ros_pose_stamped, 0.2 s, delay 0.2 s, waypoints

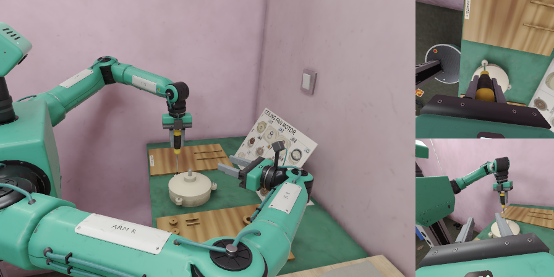R 590 -163 263, -42 91 -3, 91 42 1, 50. L 562 169 192, -1 1 -100, 97 -25 -2, 29. Base. Camera 207 -744 651, 43 80 -41, 88 -47 2
right_pose: {position: {x: 0.5901, y: -0.1626, z: 0.2626}, orientation: {x: -0.384, y: -0.607, z: -0.375, w: 0.586}}
right_gripper: {position: 0.0504}
left_pose: {position: {x: 0.5620, y: 0.1687, z: 0.1918}, orientation: {x: -0.790, y: -0.613, z: 0.004, w: 0.007}}
left_gripper: {position: 0.0288}
base: {forward: 0.0000, left: 0.0000, turn_left: 0.000}

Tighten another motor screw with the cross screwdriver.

right_pose: {position: {x: 0.5909, y: -0.1621, z: 0.2624}, orientation: {x: -0.385, y: -0.607, z: -0.375, w: 0.585}}
left_pose: {position: {x: 0.5620, y: 0.1669, z: 0.1869}, orientation: {x: -0.979, y: -0.204, z: 0.007, w: 0.002}}
left_gripper: {position: 0.0189}
base: {forward: 0.0004, left: -0.0011, turn_left: 0.001}
